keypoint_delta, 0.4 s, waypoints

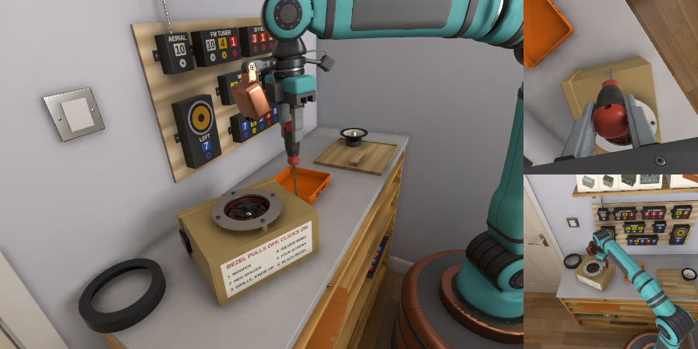R 44 204 572, 0 100 0, 51 0 -86, 31. Camera 1301, -5 46 89, 99 10 0

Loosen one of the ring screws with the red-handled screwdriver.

R502455500511499495488500505
